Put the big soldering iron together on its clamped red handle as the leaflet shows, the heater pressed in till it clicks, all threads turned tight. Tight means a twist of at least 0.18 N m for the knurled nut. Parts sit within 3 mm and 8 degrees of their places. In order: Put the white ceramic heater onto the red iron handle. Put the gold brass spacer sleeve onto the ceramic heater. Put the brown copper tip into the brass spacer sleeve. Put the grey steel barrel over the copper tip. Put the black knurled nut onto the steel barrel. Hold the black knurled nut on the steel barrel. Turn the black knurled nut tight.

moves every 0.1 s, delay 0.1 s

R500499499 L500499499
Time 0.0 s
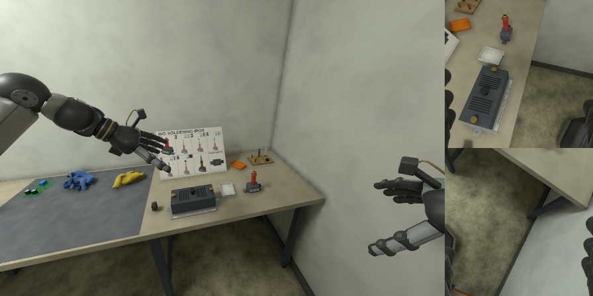C526 R585569309485584552565469569126t500425645i523574647m500574647r477574647e644534223 L451562363566566535544503410126t500576645i523426647m500426647r477426647e372556288 E507526

B501500504
B504499515
B509498529
B513498543
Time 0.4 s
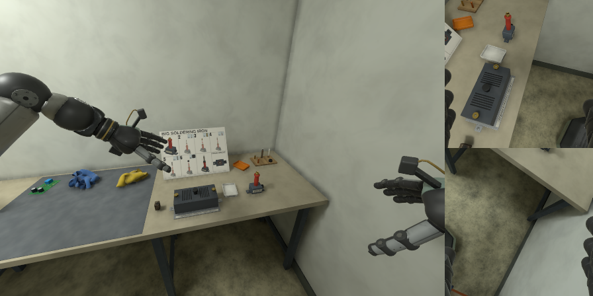C525 R585569310485584553565469569126t500425645i523574647m500574647r477574647e644534223 L451562363566567535544503410126t500576645i523426647m500426647r477426647e372556289 E507526

B517498554
B519497563
B521497570
B521497572
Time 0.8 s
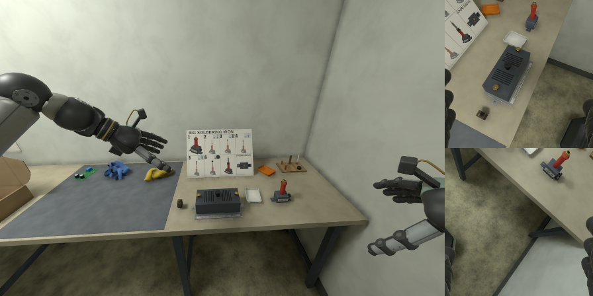C526 R585569309485584552565469569126t500425645i523574647m500574647r477574647e644534223 L451562363566567535544503410126t500576645i523426647m500426647r477426647e372556288 E507526

B521497572
B520497567
B518498559
B515498551
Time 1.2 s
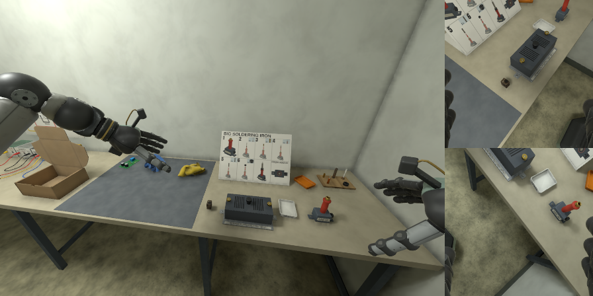C526 R585569309485584552565469569126t500425645i523574647m500574647r477574647e644534222 L451562363566567535544503410126t500576645i523426647m500426647r477426647e372556288 E507526

B511498538
R500499497 B507499525
B503499511
B506495508
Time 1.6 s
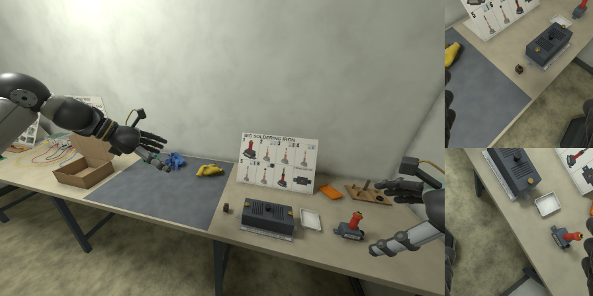C526 R585569309485584552565469569126t500425645i523574647m500574647r477574647e644534222 L451562363566566535544503410126t500576645i523426647m500426647r477426647e372556287 E507526

B514486516
B524476529
B532467539
B538462546
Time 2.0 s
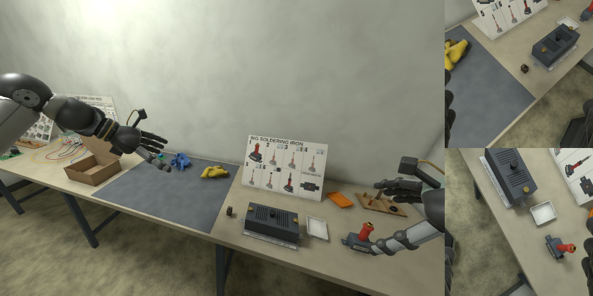C525 R586569310485584552565469569126t500425645i523574647m500574647r477574647e645534223 L452562364566566535544503410126t500576645i523426647m500426647r477426647e373556289 E507526

B542459551
B544458553
B542460551
B537464545
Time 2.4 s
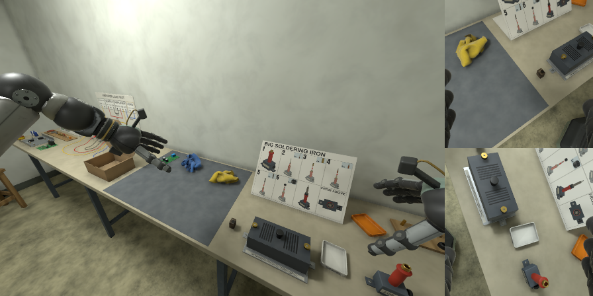C526 R585569309485584552565469569126t500425645i523574647m500574647r477574647e644534223 L451562363566567535544503410126t500576645i523426647m500426647r477426647e372556288 E507526

B530470537
B522478528
B512488516
hold
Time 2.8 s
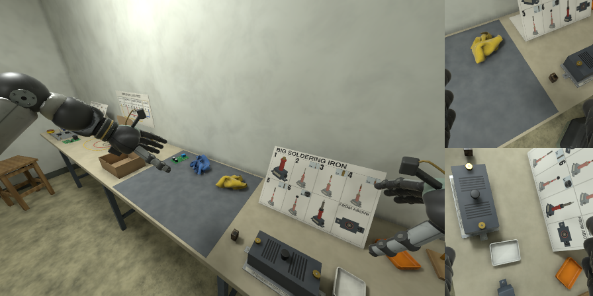C526 R585569309484584552565469569126t500425645i523574647m500574647r477574647e643534221 L451562362566567535544503410126t500576645i523426647m500426647r477426647e370556286 E507526

hold
hold
hold
hold
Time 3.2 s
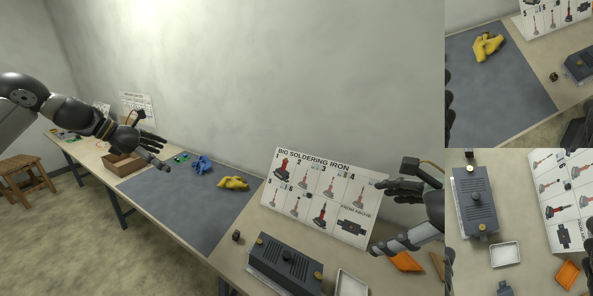C526 R585569309485584552565469569126t500425645i523574647m500574647r477574647e645534223 L452562363566566535544503410126t500576645i523426647m500426647r477426647e372556288 E507526

hold
hold
hold
hold
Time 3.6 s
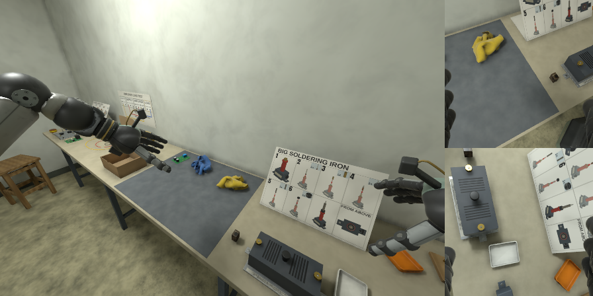C526 R585569309485584552565469569126t500425645i523574647m500574647r477574647e644534223 L451562363566567535544503410126t500576645i523426647m500426647r477426647e372556288 E507526

hold
R500501499 L500501499
R500506499e500506501 L500506499e501507501
R500514499e500514501 L500514499e501515501
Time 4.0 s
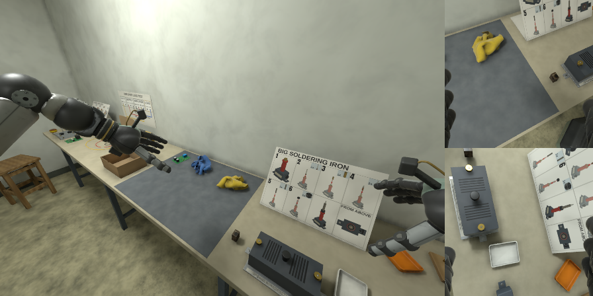C526 R585569309485584552565469569126t500425645i523574647m500574647r477574647e644534223 L451562363566567535544503410126t500576645i523426647m500426647r477426647e372556288 E507526

R500521499e500520500 L500521499e500520500
R500525499e501523500 L500525499e499523499
R500523499e501522501 L500523499e500522500
R500518499e500519501 L500518499e500519501
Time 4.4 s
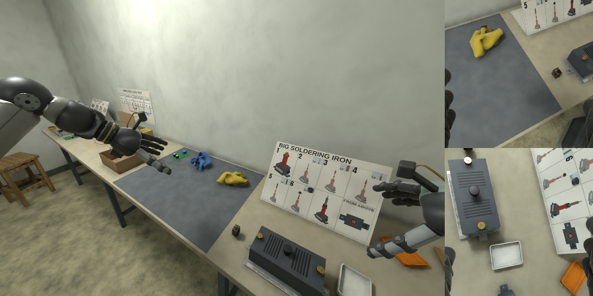C526 R585571309485584552565469569126t500425645i523574647m500574647r477574647e644535223 L452564363566567535544503410126t500576645i523426647m500426647r477426647e372557287 E507526

R500518499e500519500 L500518499e501520501
R500519499e500520500 L500519499e501521501
R500520499e500520500 L500520499e501521501
R500520499e500520500 L500520499e501521501
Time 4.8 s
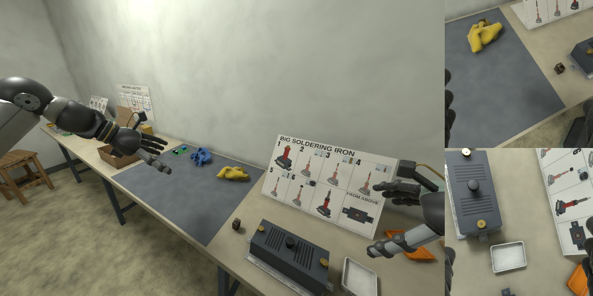C526 R585571309485584552565469569126t500425645i523574647m500574647r477574647e644535223 L452564363566567535544503410126t500576645i523426647m500426647r477426647e372557287 E507526

R500515499e499517500 L500515498e502519503
R500508498e499510500 L500507498e503513503
Re499503501
hold
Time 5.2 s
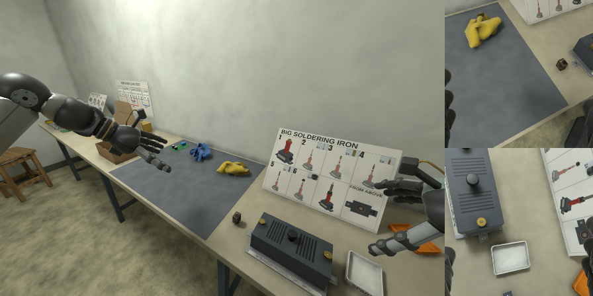C526 R585569309485584552565469569126t500425645i523574647m500574647r477574647e644534223 L452562363566566535544503410126t500576645i523426647m500426647r477426647e372556288 E507526

R500500499 L500500499
hold
hold
E492501
E471502
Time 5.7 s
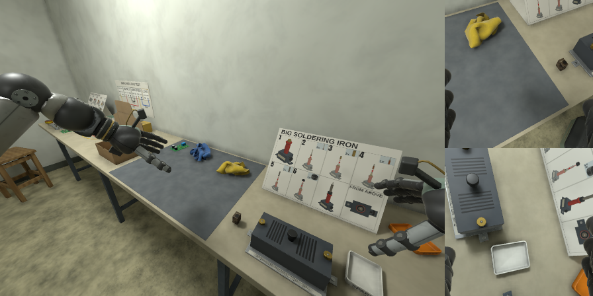C526 R585569309485584552565469569126t500425645i523574647m500574647r477574647e644534223 L451562363566567535544503410126t500576645i523426647m500426647r477426647e372556288 E507526

E441504
E409506
E381508
E362509
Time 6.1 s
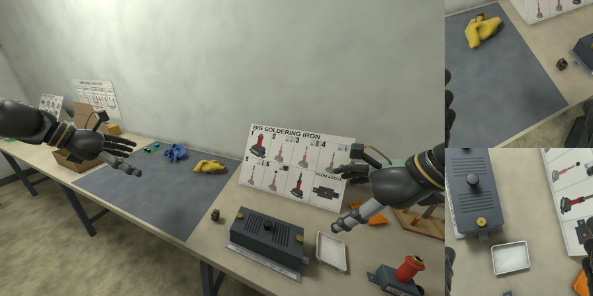C527 R560569329471584546544469584126t500425645i523574647m500574647r477574647e640534261 L417562345554567551567503426126t500576645i523426647m500426647r477426647e361556251 E491527

E351510
E353509
E365509
E386507
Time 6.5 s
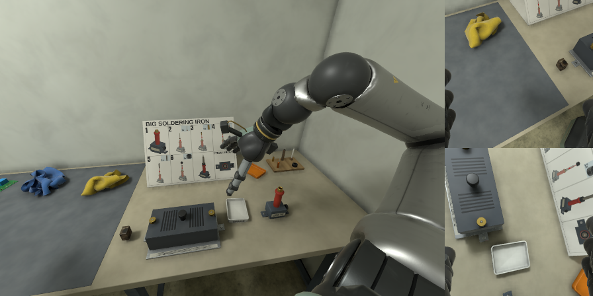C529 R489568344449584520485469594126t500425645i523574647m500574647r477574647e593533337 L364561271513567574598503480126t500576645i523426647m500426647r477426647e375555163 E455530

E416506
E450503
hold
hold
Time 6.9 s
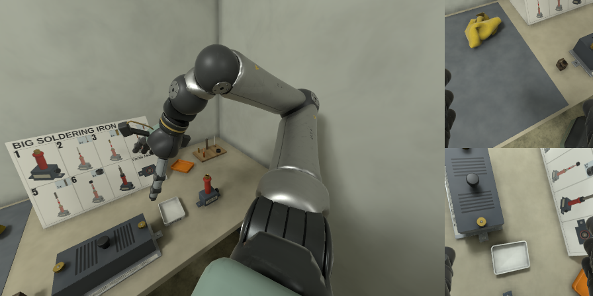C530 R449567332446584501453469583126t500425645i523574647m500574647r477574647e549532363 L358560221486567573599503515126t500576645i523426647m500426647r477426647e405554123 E434531

hold
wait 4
Ri500505498r500505498
Ri500514493r500514493
Ri500523487r500523487
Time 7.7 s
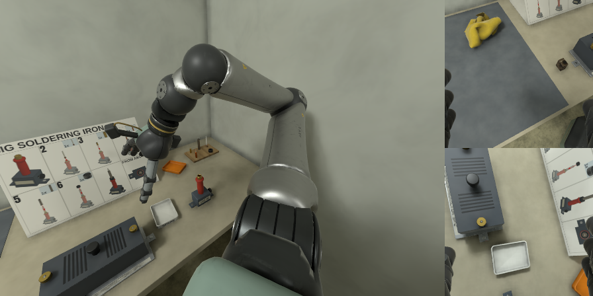C530 R447567332446584500452469582126t500425645i523576646m500574647r477576646e547532363 L358560218485567573598503517126t500576645i523426647m500426647r477426647e407554121 E433531

hold
Ri500513491r500513491
Ri500510492r500510492
hold
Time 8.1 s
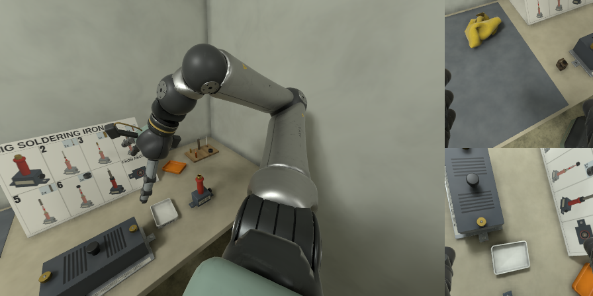C530 R447567332446584500452469582126t500425645i523597634m500574647r477597634e547532363 L358560218485567573598503517126t500576645i523426647m500426647r477426647e407554121 E433531

hold
R505501509497506500500t500502500m500499500
R508503519493512499500t500505500m500495500e507511501
R510503525491516499500t500508500m500492500e512508498
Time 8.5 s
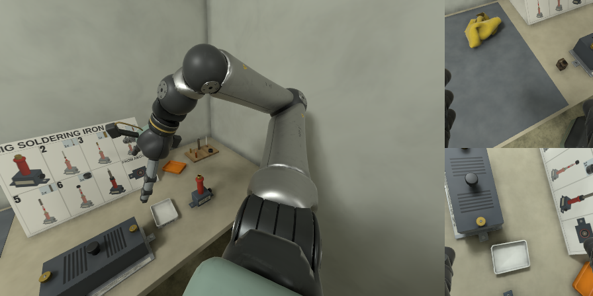C530 R448568334446584501457472586126t500425645i523603629m500573647r477603629e548535364 L358560218485567573598503517126t500576645i523426647m500426647r477426647e407554121 E433531

R510502526490519500500t500510500m500490500e515504495
R511503526489521500500t500511500m500489500e515503494
R512504530486526499500t500509500m500489500e516500493
R514505536482534499500t500507499m500489499e517495490
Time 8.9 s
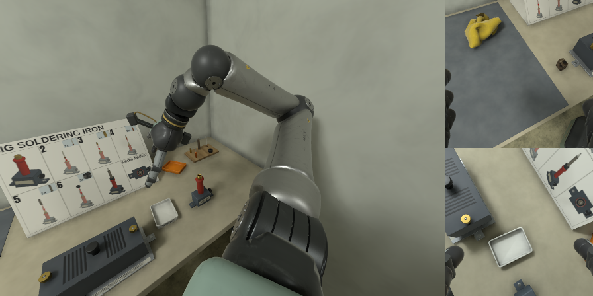C530 R452569346447585502484488598106t500437646i523603629m500561647r477603629e555538362 L358560218485567573598503517126t500576645i523426647m500426647r477426647e407554121 E433531

R515505539480540499500t500506499m500489499e524483483
R516505538479542499500t500506500m500489500e526466474
R516505536479543500500t500507500m500489500e523459470
R514504534481542501500t500508500m500489500e512471479
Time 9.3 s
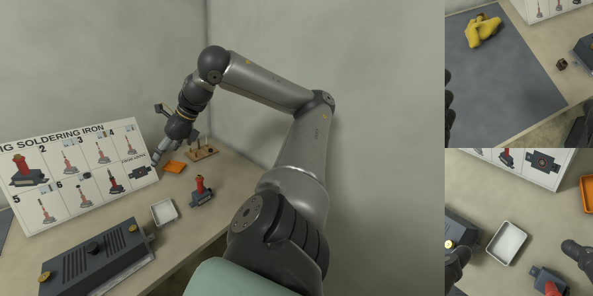C530 R458572363452587506544518588086t500443645i523603629m500548646r477603629e565526352 L358560218485567573598503517126t500576645i523426647m500426647r477426647e407554121 E433531

R513504534481543502500t500509500m500488500e504480486
R512505532481543502500t500509500m500488500e499490495
R512504532482543502500t500509500m500488500
R512504531482543503500t500509500m500488500e496499502
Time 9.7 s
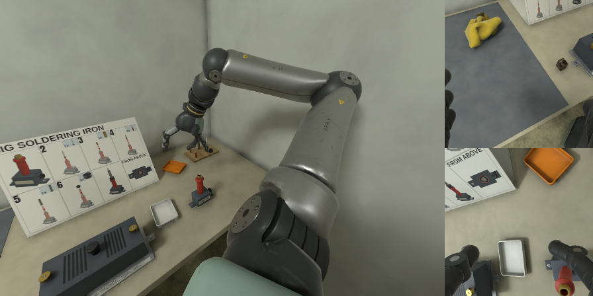C530 R463574378456589510586538534064t500452645i523603629m500534647r477603629e566521349 L358560218485567573598503517126t500576645i523426647m500426647r477426647e407554121 E433531

R512504531482543504500t500509500m500488500e496493499
R512504530483543504500t500509500m500488500e494496502
R512503530484543504500t500510500m500495500e493501505
R512504531484544504500t500511500m500495500e492495502
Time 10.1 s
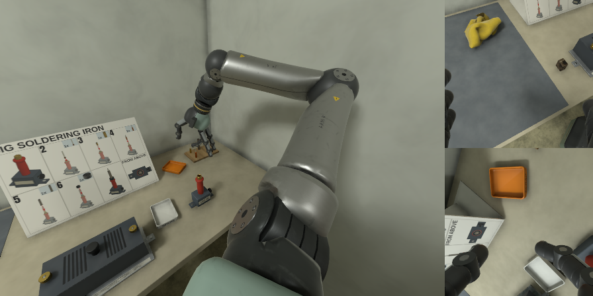C530 R468576392460590514583542464041t500462645i523603629m500521647r477603629e564520350 L358560218485567573598503517126t500576645i523426647m500426647r477426647e407554121 E433531

R512504532485545505500t500512500e491494503
R513504533485545506500t500513500e491500506
R514504534485545506500m500499500e489497505
R514505536486545506500t500507498i500498502m500488496r500498502e487497506
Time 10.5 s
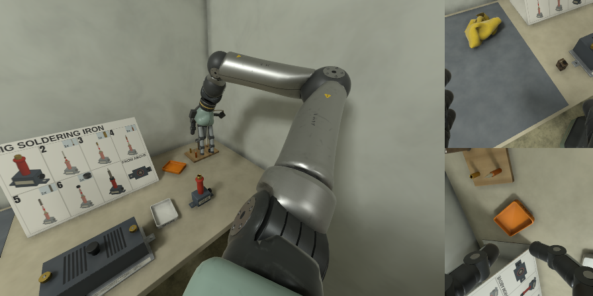C530 R473579407464592518536531412026t500474645i523603629m500518647r477603629e560518351 L358560218485567573598503517126t500576645i523426647m500426647r477426647e407554121 E433531

R514504537487544507500t500502499i500500501m500499500r500500501
R515505540488544508500t500504500
R516506541489542507500t500507498i500499501m500495498r500499501e481500509
R516505541490538507500t500500501i500500499m500503501r500500499e477496508
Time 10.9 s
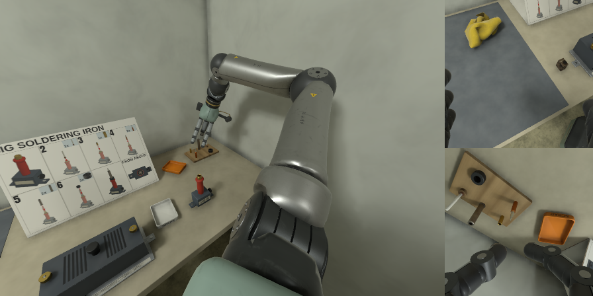C530 R480582424469592522469512406018t500479645i523602630m500515646r477602630e553519355 L358560218485567573598503517126t500576645i523426647m500426647r477426647e407554121 E433531

R513503535493529506500t500501500i500501499m500501500r500501499
R509502525496519504500m500505502
R506501513499510502500m500503501
R503499504500504500500i500503497r500503497
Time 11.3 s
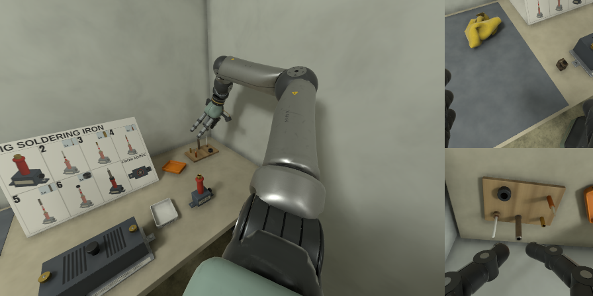C530 R484583438472593524435500424016t500481645i523600631m500515646r477600631e546520358 L358560218485567573598503517126t500576645i523426647m500426647r477426647e407554121 E433531

hold
hold
R500499499i500503497r500503497
R499502504501499501500
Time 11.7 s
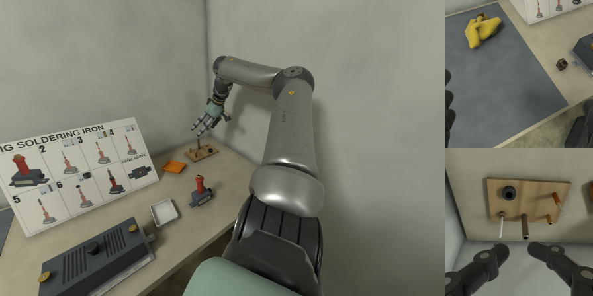C530 R485583439472593524434500425018t500481645i523600631m500517647r477600631e546519358 L358560218485567573598503517126t500576645i523426647m500426647r477426647e407554121 E433531

R496507511501497501500
R492513520501493501500
R489517528501488502500
R489519532502485502500
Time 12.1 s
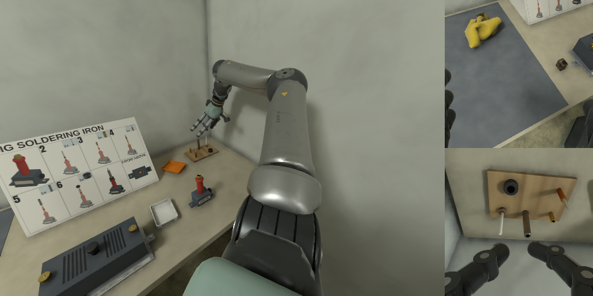C530 R482588446469592523440500420018t500481645i523600631m500517647r477600631e536522362 L358560218485567573598503517126t500576645i523426647m500426647r477426647e407554121 E433531

R489520532503486502500
R491520526502489502500
R495518513
R499513504501498501500
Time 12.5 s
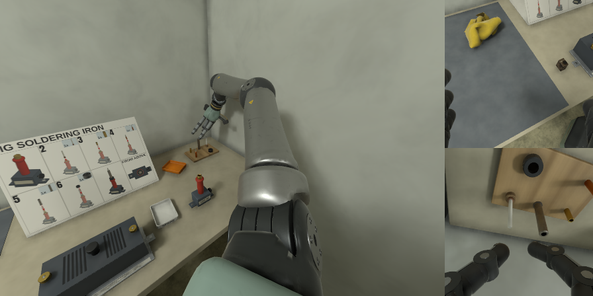C530 R478597458463591518455500411018t500481645i523600631m500517647r477600631e523529366 L358560218485567573598503517126t500576645i523426647m500426647r477426647e407554121 E433531

R500505500
hold
hold
hold
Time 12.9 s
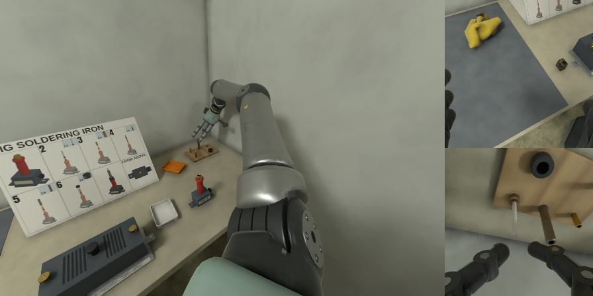C530 R477600459462591518456500410018t500481645i523600631m500517647r477600631e523530367 L358560218485567573598503517126t500576645i523426647m500426647r477426647e407554121 E433531

hold
hold
R502497497
hold
hold
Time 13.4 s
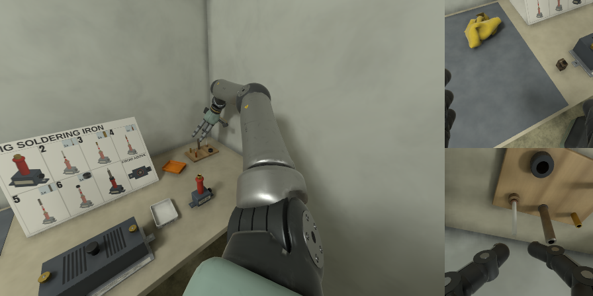C530 R478600459462591518456500410018t500481645i523600631m500517647r477600631e524530366 L358560218485567573598503517126t500576645i523426647m500426647r477426647e407554121 E433531

hold
R500507500
R501516502
R501524502
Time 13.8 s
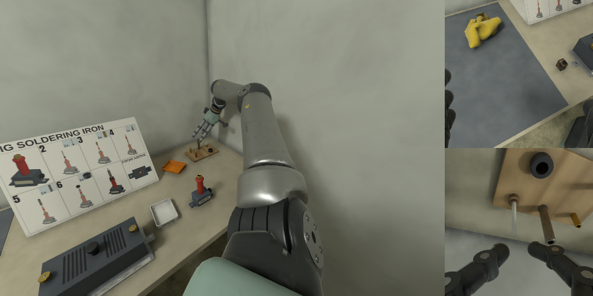C530 R478602459462591518456500410018t500481645i523600631m500517647r477600631e523532367 L358560218485567573598503517126t500576645i523426647m500426647r477426647e407554121 E433531

R501525501
R501520500
R501512499
R500505498
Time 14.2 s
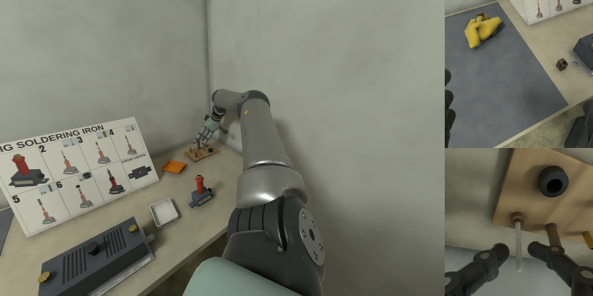C530 R478612460462591518456500410018t500481645i523600631m500517647r477600631e524536368 L358560218485567573598503517126t500576645i523426647m500426647r477426647e407554121 E433531

hold
hold
hold
R501498500t500503500i500502498m500497500r500502498
Rt500504500m500495500
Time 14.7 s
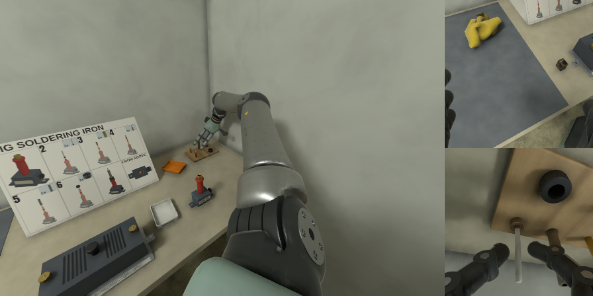C530 R478613460462591518456500410018t500481645i523600631m500517647r477600631e524536368 L358560218485567573598503517126t500576645i523426647m500426647r477426647e407554121 E433531

R500499500m500495500
R500499499t500504500m500495500
Rt500504500m500495500
Rt500504500m500495500
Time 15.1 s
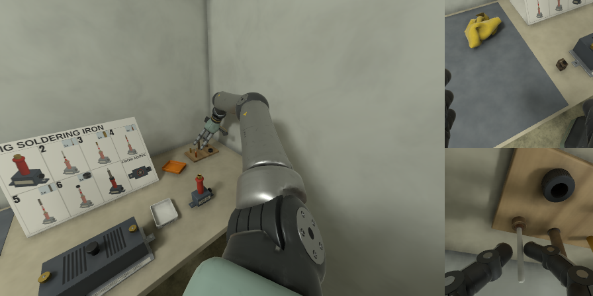C530 R478613460462591518456500410008t500485645i523600632m500511647r477600632e523537368 L358560218485567573598503517126t500576645i523426647m500426647r477426647e407554121 E433531

Rt500504501m500495500
Rt500502501m500497500
Rt500502499m500495498
R501498498t500505497i500500499m500490495r500500499
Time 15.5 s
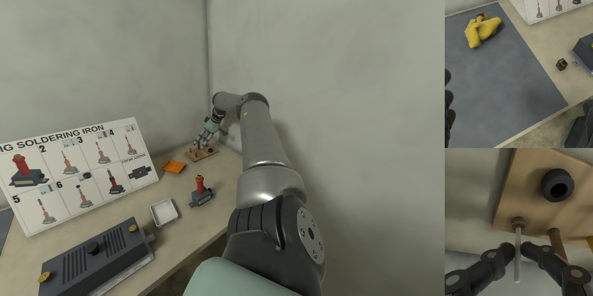C530 R478613460462591518456500410003t500488646i523600632m500509648r477600632e523537368 L358560218485567573598503517126t500576645i523426647m500426647r477426647e407554121 E433531

R501493499t500508496i500496503m500486493r500496503
R501487499i500494505m500488494r500494505
R500480497t500508496i500495504m500487494r500495504
R500476493i500497502r500497502
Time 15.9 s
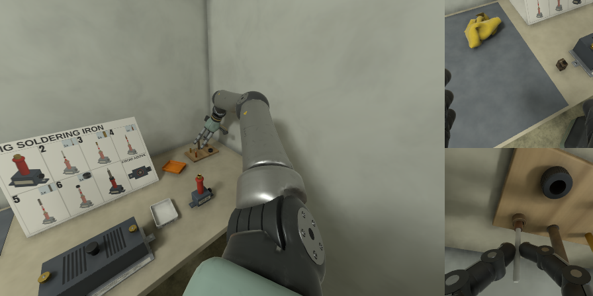C530 R478610460462591518456500410001t500488645i523593637m500507646r477593637e523534368 L358560218485567573598503517126t500576645i523426647m500426647r477426647e407554121 E433531

R501473481t500508497i500497502r500497502
R501471470500499500500
R501472463499498500500i500497502r500497502
R502476460499497500500
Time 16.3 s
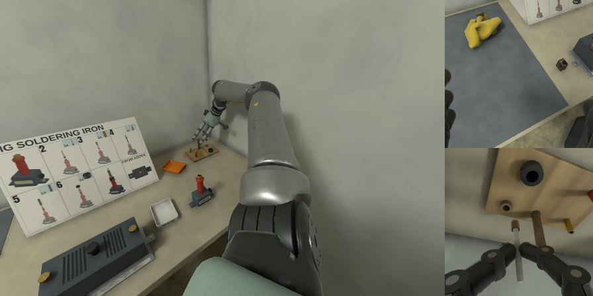C530 R477599451462591518457500410001t500489644i523590639m500507646r477590639e535526364 L358560218485567573598503517126t500576645i523426647m500426647r477426647e407554121 E433531

R503479459499496500500
R503480456499496500500e535491485
R504480453498496500500e533491484
R505480451498496500500e532494483
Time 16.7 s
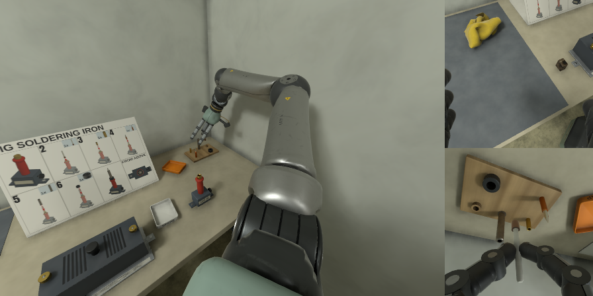C530 R478590433460590515462499407001t500489644i523588641m500507646r477588641e552523357 L358560218485567573598503517126t500576645i523426647m500426647r477426647e407554121 E433531

R504481448498495501500e531496482
R504483447498495501500
R505483447498495500500
R505484447498495500500
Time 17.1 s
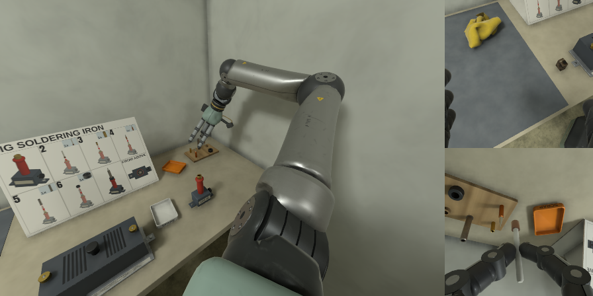C530 R479582411458590511469497405001t500489644i523587641m500507646r477587641e566521349 L358560218485567573598503517126t500576645i523426647m500426647r477426647e407554121 E433531

R504485446498495500500
R504486446498495500500
R503486446498495501500
R503488445498496501500
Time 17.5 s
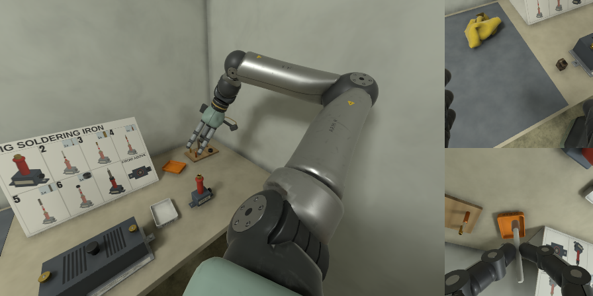C530 R481575388458590507476496403001t500489644i523587641m500507646r477587641e576522341 L358560218485567573598503517126t500576645i523426647m500426647r477426647e407554121 E433531

R502492446498496500500
R500501450
R498509456499498500500
R498513470
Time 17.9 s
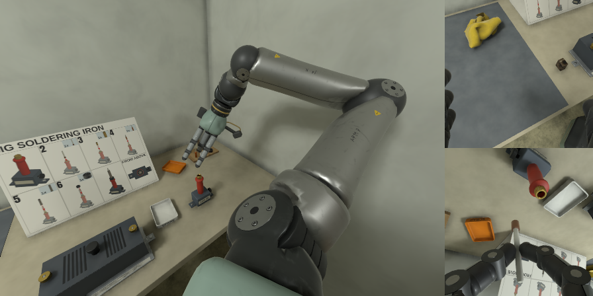C530 R482574366457590505480495402001t500489644i523587641m500507646r477587641e583525336 L358560218485567573598503517126t500576645i523426647m500426647r477426647e407554121 E433531

R499513485
R500508493
hold
R501499500499500500500
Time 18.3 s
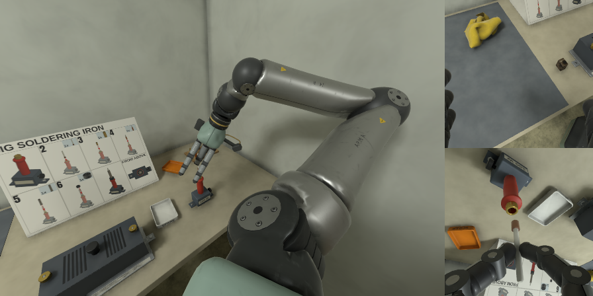C530 R481578359457590504481495402001t500489644i523587641m500507646r477587641e584527336 L358560218485567573598503517126t500576645i523426647m500426647r477426647e407554121 E433531

hold
hold
hold
hold
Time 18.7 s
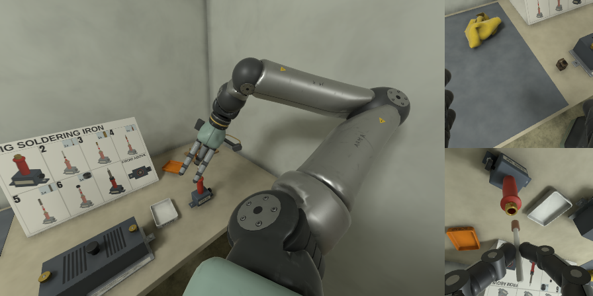C530 R481578360457590503481494402001t500489644i523587641m500507646r477587641e584527336 L358560218485567573598503517126t500576645i523426647m500426647r477426647e407554121 E433531

hold
R501500500
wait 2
R500500500
R500504500500500499500
R499508501500500498500
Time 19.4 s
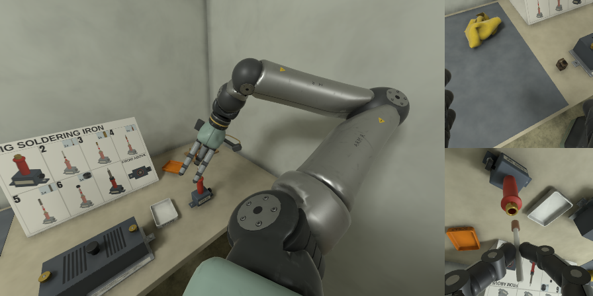C530 R481579360458590503481494402001t500489644i523587641m500507646r477587641e583527336 L358560218485567573598503517126t500576645i523426647m500426647r477426647e407554121 E433531

R499510501501500498500
R500509501
R501504500500500500500
hold
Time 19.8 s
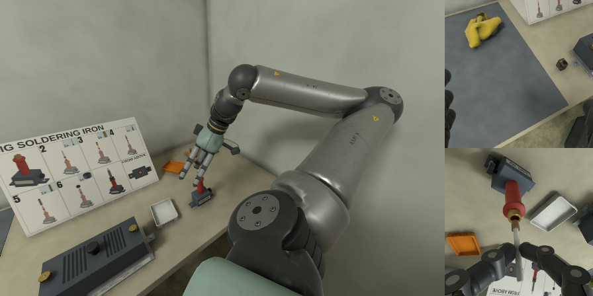C530 R481583360459591503481495402001t500489644i523587641m500507646r477587641e582527338 L358560218485567573598503517126t500576645i523426647m500426647r477426647e407554121 E433531

hold
hold
R501500500
R501501500500500499500
R501502500499500499500
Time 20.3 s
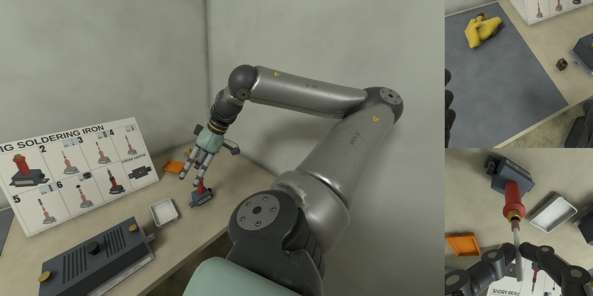C530 R481583361460591503480495402001t500489644i523587641m500507646r477587641e582527338 L358560218485567573598503517126t500576645i523426647m500426647r477426647e407554121 E433531

R501503499
R501504499
R501504499
R501504500
